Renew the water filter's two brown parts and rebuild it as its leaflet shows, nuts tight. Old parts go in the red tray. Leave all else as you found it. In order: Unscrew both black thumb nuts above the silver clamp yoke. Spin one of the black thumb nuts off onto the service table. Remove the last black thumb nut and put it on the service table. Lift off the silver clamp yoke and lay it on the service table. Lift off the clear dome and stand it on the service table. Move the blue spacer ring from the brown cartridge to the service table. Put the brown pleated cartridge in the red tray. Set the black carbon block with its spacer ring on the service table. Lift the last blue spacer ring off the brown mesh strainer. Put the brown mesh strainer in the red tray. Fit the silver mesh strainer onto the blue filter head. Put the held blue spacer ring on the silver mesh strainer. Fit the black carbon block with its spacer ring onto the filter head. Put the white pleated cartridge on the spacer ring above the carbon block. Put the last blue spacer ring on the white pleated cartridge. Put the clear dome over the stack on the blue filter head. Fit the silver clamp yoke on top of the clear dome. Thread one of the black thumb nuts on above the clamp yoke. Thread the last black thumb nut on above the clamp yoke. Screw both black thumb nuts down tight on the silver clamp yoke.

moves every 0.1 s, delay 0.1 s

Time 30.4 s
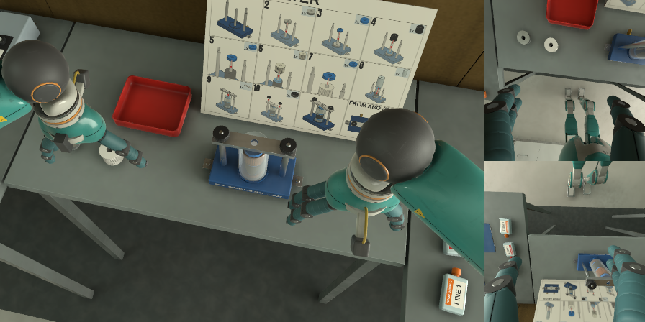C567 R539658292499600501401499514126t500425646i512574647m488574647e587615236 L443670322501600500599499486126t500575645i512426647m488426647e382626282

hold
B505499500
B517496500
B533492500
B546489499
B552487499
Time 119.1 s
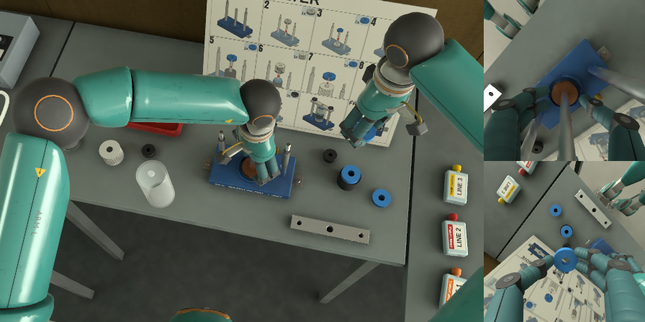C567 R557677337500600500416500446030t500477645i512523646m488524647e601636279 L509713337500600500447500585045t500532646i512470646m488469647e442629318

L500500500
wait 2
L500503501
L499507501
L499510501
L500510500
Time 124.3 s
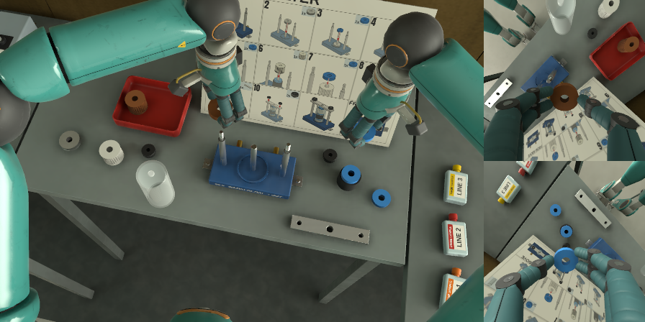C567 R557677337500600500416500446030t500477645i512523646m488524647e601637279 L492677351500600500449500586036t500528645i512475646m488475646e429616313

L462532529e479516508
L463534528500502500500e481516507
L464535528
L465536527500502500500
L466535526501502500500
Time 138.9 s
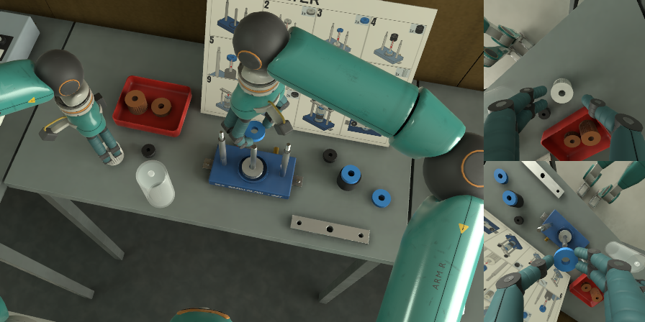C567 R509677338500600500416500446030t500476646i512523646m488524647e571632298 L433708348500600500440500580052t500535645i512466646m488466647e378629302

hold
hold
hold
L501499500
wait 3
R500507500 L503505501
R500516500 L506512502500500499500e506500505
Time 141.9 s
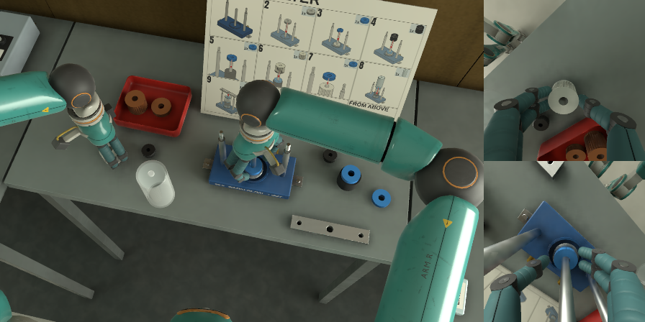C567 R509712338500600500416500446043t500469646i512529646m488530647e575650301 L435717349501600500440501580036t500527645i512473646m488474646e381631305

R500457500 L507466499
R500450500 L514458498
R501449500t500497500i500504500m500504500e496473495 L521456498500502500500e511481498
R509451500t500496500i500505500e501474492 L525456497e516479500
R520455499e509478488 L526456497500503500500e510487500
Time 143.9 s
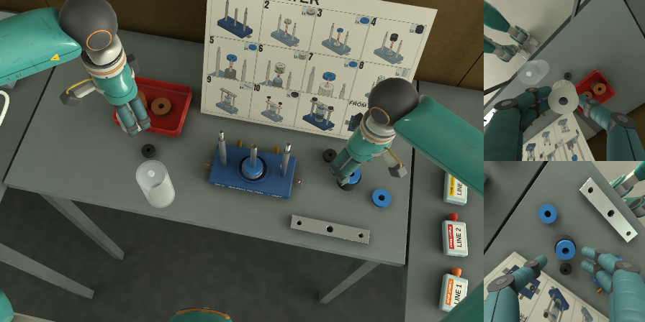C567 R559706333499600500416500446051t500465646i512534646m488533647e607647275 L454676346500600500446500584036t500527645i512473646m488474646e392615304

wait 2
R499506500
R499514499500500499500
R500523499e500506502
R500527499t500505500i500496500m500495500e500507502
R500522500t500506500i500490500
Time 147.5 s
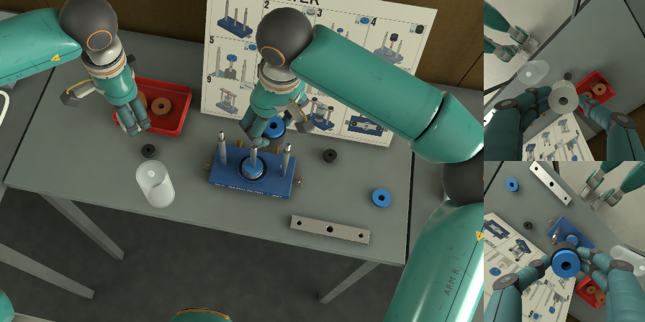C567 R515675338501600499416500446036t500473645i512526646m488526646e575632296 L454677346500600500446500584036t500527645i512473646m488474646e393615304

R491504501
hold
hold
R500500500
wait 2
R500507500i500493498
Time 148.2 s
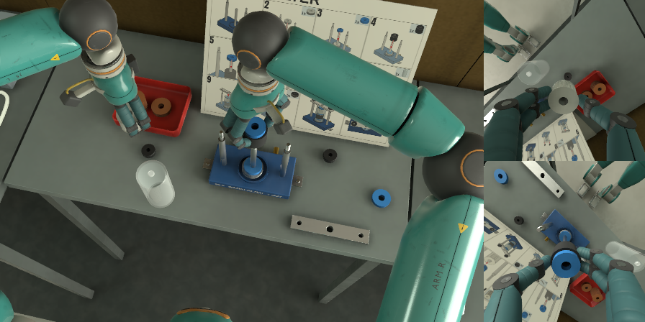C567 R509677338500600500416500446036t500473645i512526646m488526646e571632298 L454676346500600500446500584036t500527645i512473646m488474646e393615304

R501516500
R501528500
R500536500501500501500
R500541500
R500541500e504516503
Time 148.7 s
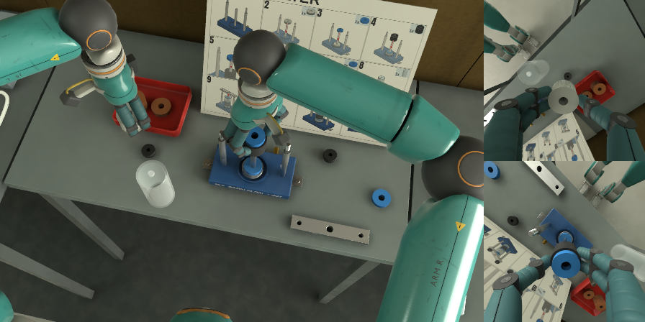C567 R509688338500600500416500446036t500473645i512526646m488526646e573638300 L454676346500600500446500584036t500527645i512473646m488474646e393615304

R500538500
R500534499t500505499i500495499m500497500
R500524499t500502500i500498500m500499500
R500514500t500499500i500501500m500501500
R500505500t500498500i500502500m500502500
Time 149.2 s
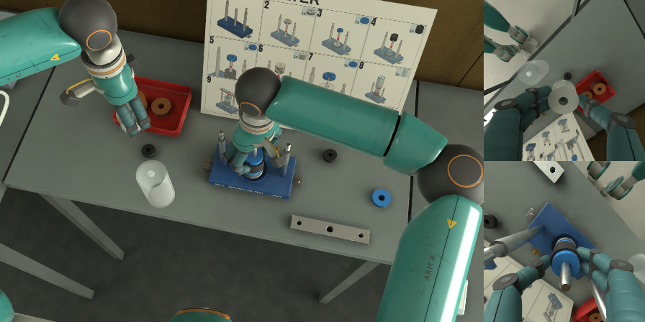C567 R509706338500600501415500447036t500473646i512526646m488526647e575646301 L454676346500600500446500584036t500527645i512473646m488474646e392615303

Rt500497500i500503500m500504500
Rt500496500i500504500m500505500
R500501500t500496500i500504500
hold
R500500500i500502500
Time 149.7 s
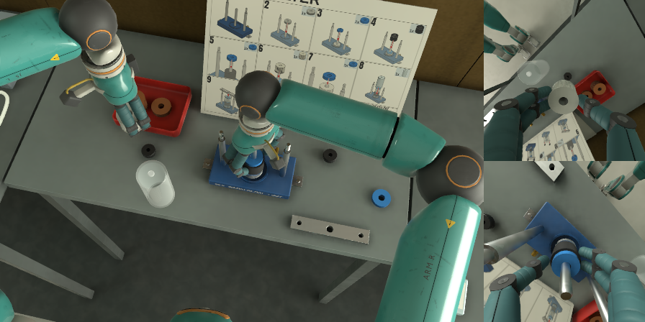C567 R509708338500600501415500447046t500468646i512530647m488531647e575647301 L454676346500600500446500584036t500527645i512473646m488474646e392615304

Rm500501500
hold
R500499500
R500493500
R500484500
R500469500
R501457500 L501500500
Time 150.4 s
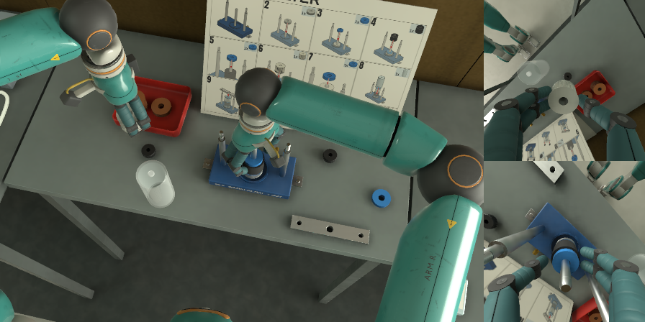C567 R509705338500600501415500447048t500467646i512532647m488532647e575646301 L454676346500600500446500584036t500527645i512473646m488474646e392615304

R504451500e498474494 L507499499
R509452498t500501500m500499500 L516498497
R524462495t500504499i500497499m500497499 L531497496
R539475492t500501500i500499500m500499500 L544496494
R548488490 L552495493
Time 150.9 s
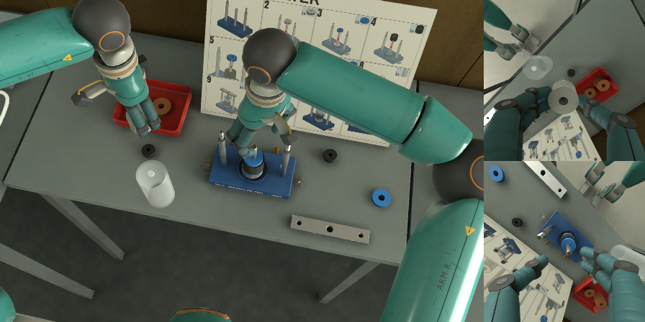C567 R514681337500600501416500446047t500468645i512532646m488531646e577635297 L460676345500600500446500584036t500527645i512473646m488474646e398614305

R550498489e537499475 L553495493
R550507488 L553496493
R549513488 L553497493
R547519489 L553499493
R545524491 L551502493e545501501
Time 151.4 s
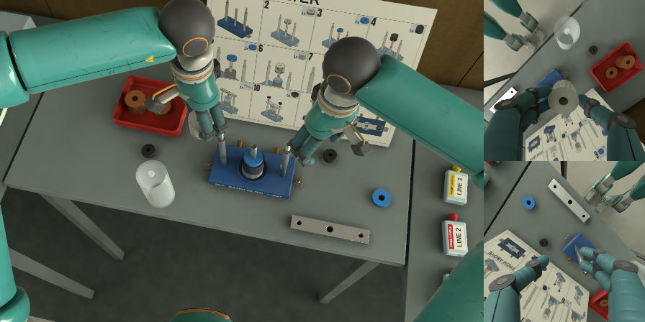C567 R540681331499600501416500446046t500468645i512531646m488531647e597636283 L488673340500600500446500584036t500527645i512473646m488474646e421612310

R541529491 L541505494e539501499
R538533491 L530507496e528504500
R535537492 L517506498
R533539493 L508505499
R531539493
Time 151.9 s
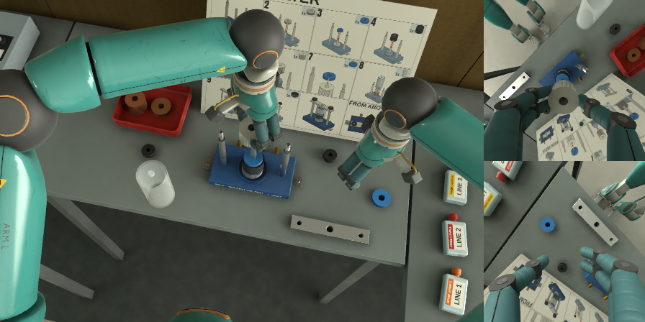C567 R562697326499600501416500447046t500468645i512531646m488531647e610643268 L508676337500600500446500584036t500527645i512473646m488474646e439613310

R528536493e510507483
R521527495 L500500500
R513517497
R506509498
hold
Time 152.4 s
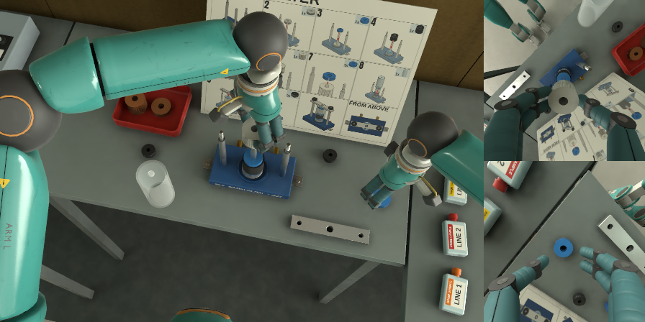C567 R574714323499600501416500447046t500468645i512531646m488531647e615647260 L509676337500600500446500584036t500527645i512473646m488474646e439614311

R500500500
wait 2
R500504500499500499500 L500506500
R500509501 L500514500
R500515501 L500526500
R500517500t500504500i500496500m500496500 L500534500
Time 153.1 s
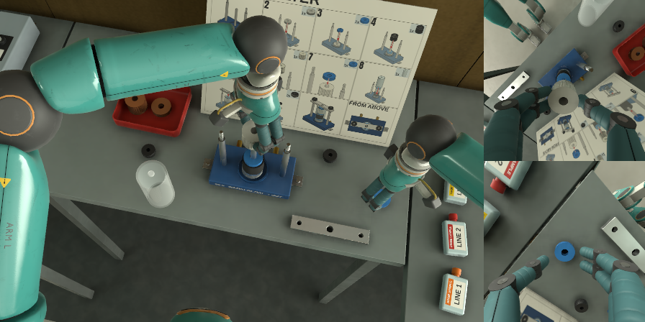C567 R575716323500600500416500446046t500468645i512531646m488531647e615648260 L509679337500600500446500584036t500527645i512473646m488474646e439615311

R500515500t500508500i500493500m500493500 L500535500
R500510500t500504500i500497500m500497500 L500531500501501500500t500496499i500505499m500504499
Rt500502500i500498500m500498500 L500522500t500499500i500502500m500502500
Rt500505500i500495500m500495500 L500512500t500501500i500499500m500499500
Rt500505500 L500505500t500502500i500498500m500498500
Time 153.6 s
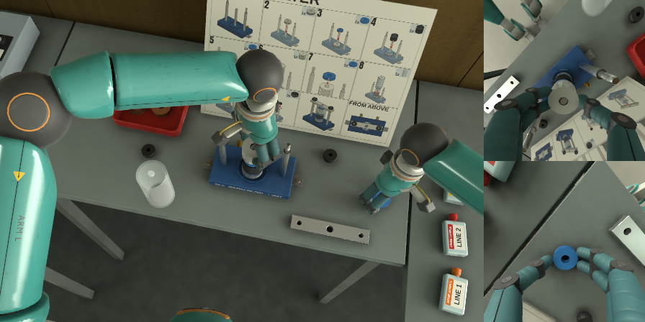C567 R575722323500600500415500447036t500474645i512526646m488526646e615650261 L509695337500600501447500585037t500527645i512473646m488474646e440620315

Ri500495500m500495500 Lt500503500i500496500m500496500
Rt500502499i500499499m500499499 Lt500504500i500496500m500495500
Rt500506498i500496499m500497499
Rt500508497i500495498m500496498
Rt500507498 Lt500502500
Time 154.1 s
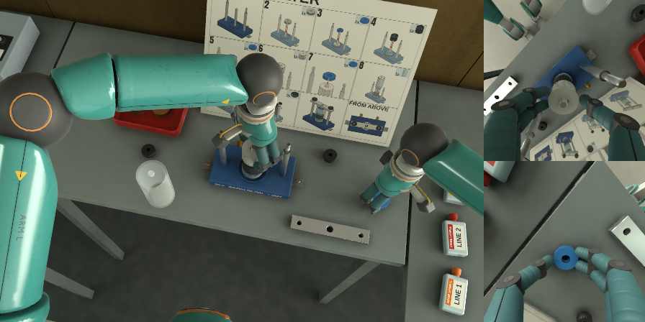C567 R575722323500600500415500447031t500476646i512524646m488524646e615650261 L509697337500600501447500585046t500532645i512469647m488469647e440621315

Rt500507498i500494499m500495499
hold
L500498500
R500495500 L500491500
R499488500 L500481500
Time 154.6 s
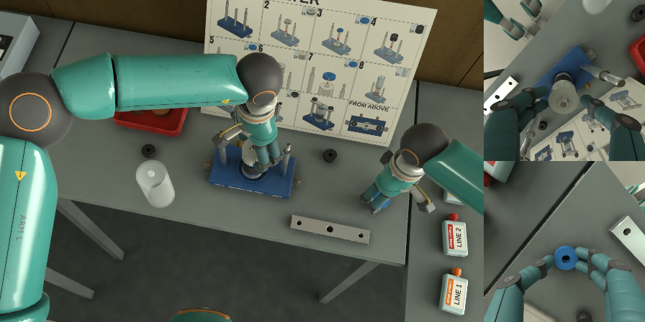C567 R575722323501600500415500447030t500477645i512524647m488524646e615650261 L509696337500600501447500585049t500534645i512468647m488468647e440621315

R495475501 L498466499
R488464503 L495455498t500504500i500495500m500495500
R478459505 L482459495t500510500i500490500m500490500
R470458507 L466473492t500509500
R465459509e483485523 L454494489e455487492
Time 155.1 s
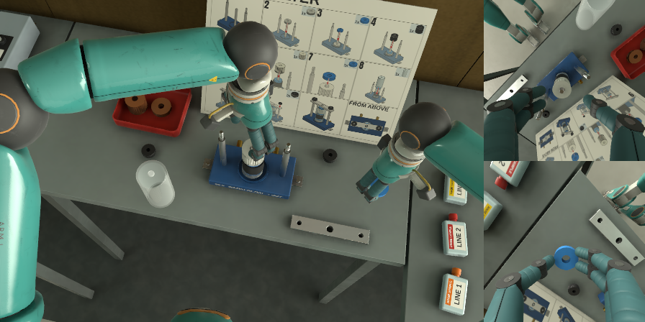C567 R568706324500600500415500447030t500477645i512524647m488524646e614646263 L504678336500600501447499585061t500540645i512462647m488462647e435614311

R463460509e480483525 L449509487499500500500
R462462508e477485527 L447516486
R460464509e475486527 L447515486
R457469510 L447515486
R455473510 L451513487
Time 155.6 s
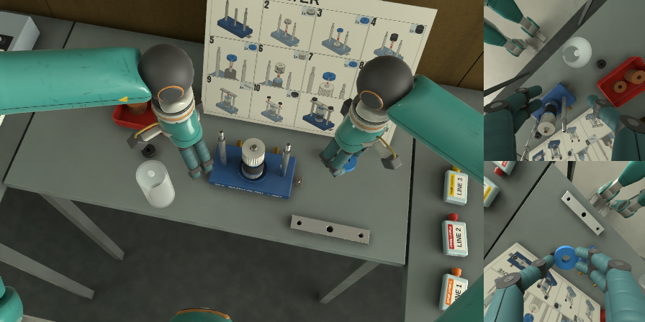C567 R548685329501600500416500446030t500477645i512524647m488524646e603638277 L476683329501600501447500585068t500543645i512459647m488458647e409610307

R452478511 L462510490
R450484511e461490528 L476507493
R449490512e460491525 L489504497
R450495511e460493522 L497501499
R457499509
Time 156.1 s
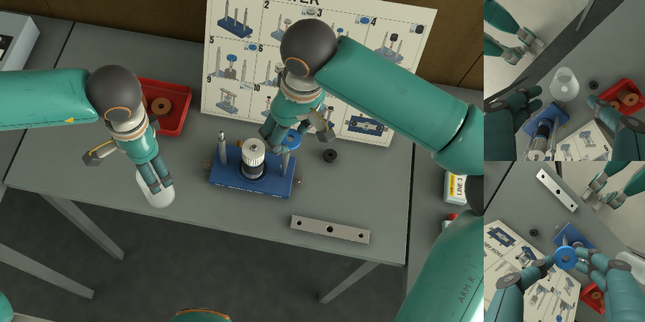C567 R521676335501600500416500447030t500477645i512524647m488524646e584633292 L461687325500600501447500585068t500543645i512459647m488458647e392614302

R468502507 L500500500
R481502505
R491501503
R497501501
R499500500
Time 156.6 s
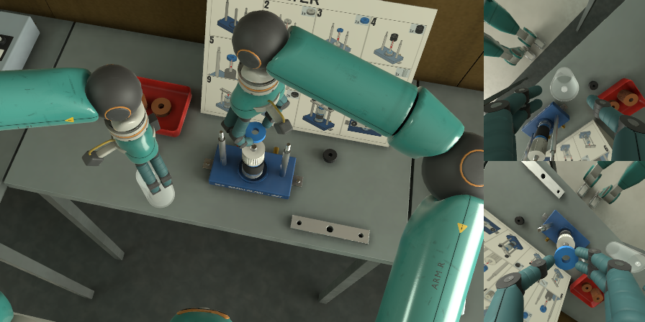C567 R509677338501600500416500447030t500477645i512524647m488524646e571632299 L461687325500600501447500585068t500543645i512459647m488458647e392614302

hold
R500500500
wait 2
R501509500 L499507500
R501519500 L499517501499499500500
R501530501500500501500 L499532501
R500534500t500505499i500495499m500496500e506514502 L500542500500500500500
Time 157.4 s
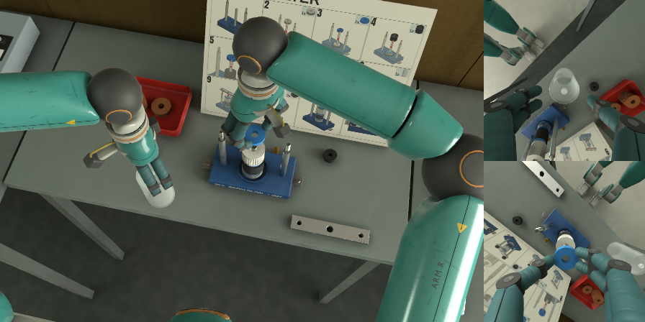C567 R509680338501600500415500447030t500477645i512524647m488524646e572635299 L461690326500600500446500584068t500543645i512459647m488458647e392615303

R501529500t500502500i500498500m500499500 L500545500
R500516500t500499500i500501500m500501500 L499540500t500496500i500504500m500504500
R500508500t500498500i500502500m500502500 L499530500t500488500i500512500m500512500e506509508
Rt500497500i500504500m500504500 L500517500t500496500i500503500m500503500
Rt500496500i500505500m500505500 L500507499t500498500i500502500m500502500
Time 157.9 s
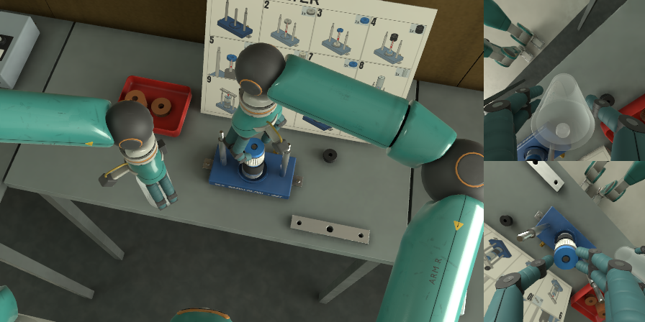C567 R509692339500600500416500447033t500475646i512525647m488525647e574640300 L461710326500600500446500584060t500539645i512462647m488462647e395622309

Rt500495500m500503500 Lt500499500i500501500m500501500
Rm500502500 Lt500494499i500505499m500505499
Lt500491499i500507499m500507499
hold
hold
Lm500506499
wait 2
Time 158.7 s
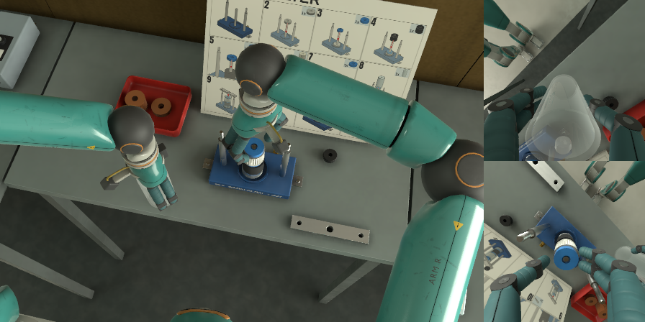C567 R509692338500600500415500447043t500469646i512530647m488529647e574640300 L461712326500600500446500584052t500535645i512466646m488466646e396622310

R500492500 L500494501
R501482499t500501500i500499500m500499500 L501486501
R507468495500494500500t500505499i500496499m500496499 L506472502
R514460488500488500500t500501500i500499500m500499500e510480489 L513460503e501493497
R525466479500485500500i500499500e523483482 L521453505e514481495
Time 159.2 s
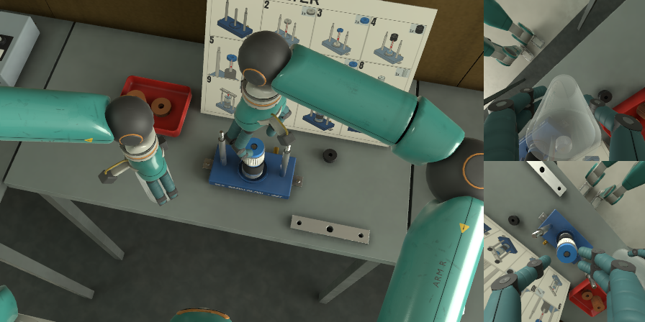C567 R511683337499600500419499442039t500472645i512528647m488527646e574637299 L463704326500600500446500584052t500535645i512466646m488466646e395620308

R533483472500485500500e534493478 L527453507e524477496
R537508469500485499500e539506477 L532453508e528480498
R536525471500485500500e540514477 L534453508e529484499
R532536474499485500500e536518478 L534454509e532485499
R528541476499485500500e532519478 L534456509e534487499
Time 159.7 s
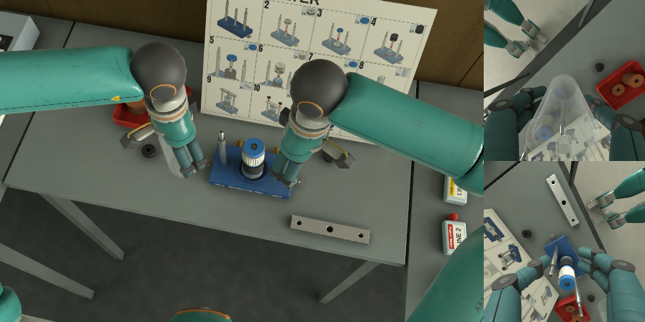C567 R528683322500600501438500422040t500471646i512528647m488528647e591636287 L478679330500600500446500584052t500535645i512466646m488466646e406611307

R526544477500485500500 L539461510e540490500
R526545478500485500500 L544471511e545495501
R525543479499486500500 L546494512
R523540480499486500500 L544515512
R517531485500485500500 L533528509
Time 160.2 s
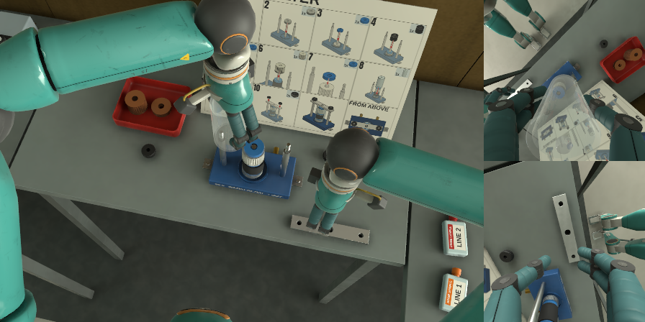C567 R542706310500600500462500408040t500471646i512528647m488528647e607646275 L500666335500600499447501585052t500535645i512466646m488466646e429607307

R511520490500486500500 L521528506
R505509495500491500500 L510519503
L504510501
L502504500
L501501500501500500500
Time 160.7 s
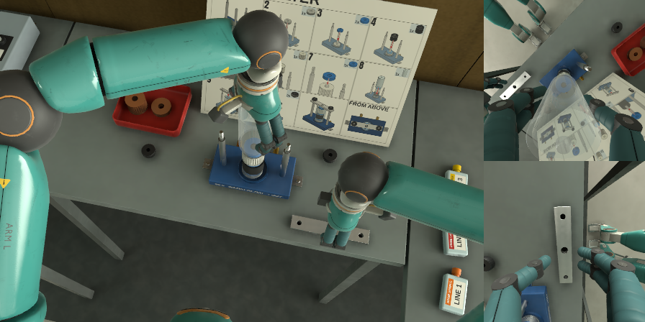C567 R546714307500600500478500403040t500471646i512528647m488528647e611649269 L509676337500600499446501584052t500535645i512466646m488466646e440614310

L500500500
hold
hold
hold
L499504500t500490498i500508499m500508499
L499509500t500481495i500514497m500515497
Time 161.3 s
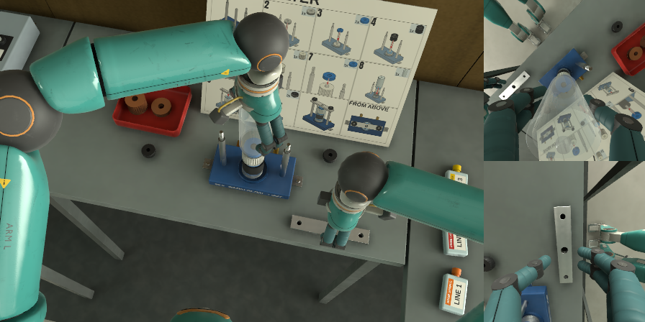C567 R546714307500600500477500403040t500471646i512528647m488528647e611649269 L509677337500600500446500584052t500535645i512466646m488466646e440614310

L499511500t500472491i500521495m500522495
L500512500i500521495
L500524500t500472491i500522495m500523495
L500537500
L500541500
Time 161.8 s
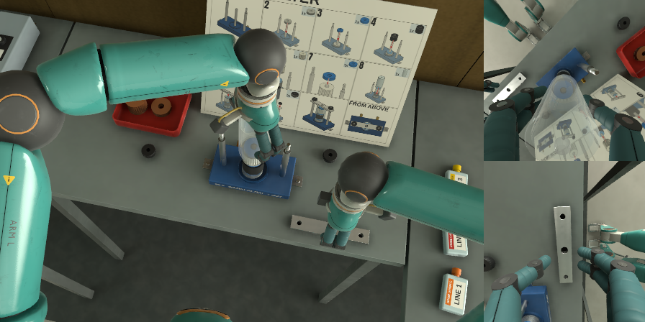C567 R546714307500600500477500403040t500471646i512528647m488528647e611649269 L509686337500600500446500584050t500533645i512467646m488467646e439616312

L500538499
L500527499
L500515500
L500506500
hold
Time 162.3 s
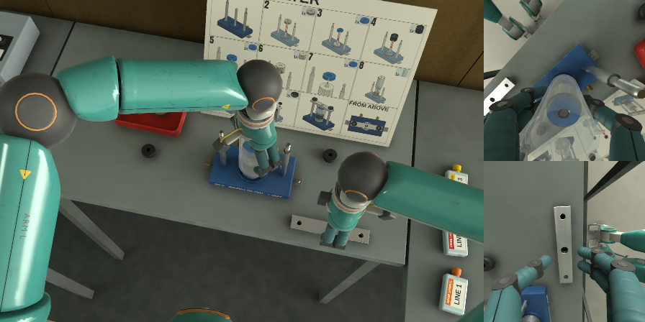C567 R546714307500600500477500403040t500471646i512528647m488528647e611649269 L509701337500600500446500584049t500533645i512467646m488467647e440623316

hold
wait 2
R501505500 L500503500
R501510500 L500508500
R501516499 L500510500
R500518500t500504500i500496500m500495500 L500507500
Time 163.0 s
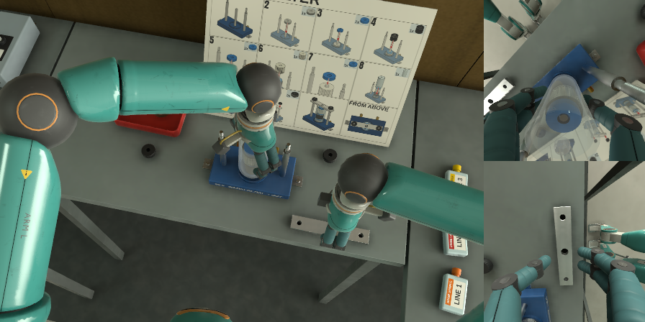C567 R546716307500600500477500403040t500471646i512528647m488528647e611650269 L509703337500600500446500584049t500533645i512467646m488467647e440624316

R500515500t500505500i500495500 L500505500
R500510500t500505500i500495500m500495500 L500505500
R500505500t500505500i500495500m500495500 L500505500e502499499
Rt500505500i500495500m500495500 L500505500
Rt500502500i500498500m500498500
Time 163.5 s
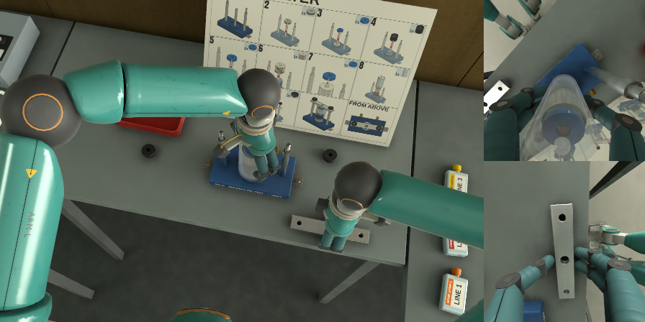C567 R547722307500600500477500403029t500476646i512523647m488522647e611654270 L509706337500600500446500584049t500533645i512467646m488467647e441625317

Rt500504499i500497499m500497499 L500501500
Rt500507497i500495498m500495498
hold
Rt500507498i500494499m500494499
Rm500494499
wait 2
Lt500479494i500516496m500517496
L500500500t500493499i500506499m500506499
Lt500501500i500499500m500499500
L500499500t500502500i500498500m500498500
L500495500t500502500i500497500m500497500
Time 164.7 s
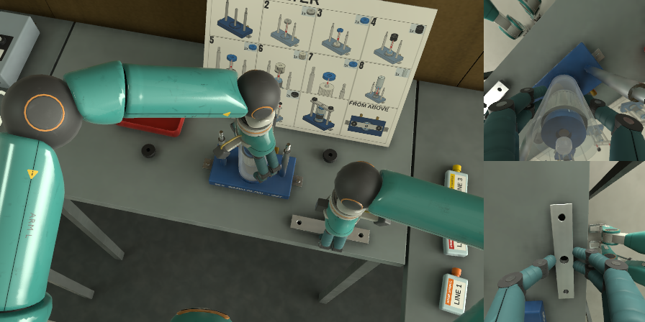C567 R547722306500600500477500403024t500479645i512520647m488520647e611654270 L509707337500600500446500584053t500536645i512466646m488465647e441625317

L500488500t500503500i500496500m500496500
L501474500t500506500i500495500m500495500
R500500500 L501460500t500504500
R500495500e500494499 L500450500
R499487500 L499446501t500495500i500505500m500505500
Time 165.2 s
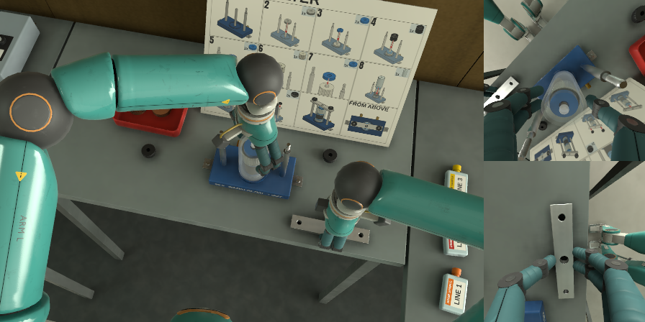C567 R547722307500600500477500403024t500479645i512520647m488520647e611654270 L509694337500600500446500584064t500541645i512461646m488460647e440621315

R496473503 L494446502500497500500t500488500i500512500m500512500
R491461506 L486451503499493500500t500488500i500512500m500512500
R484454511500500499500 L472462505499492500500t500497500i500502500m500503500
R478453515 L459478508500492500500t500488497i500509498m500509498
R473453519e477480525 L453500510500492500500t500496499i500503499m500503499
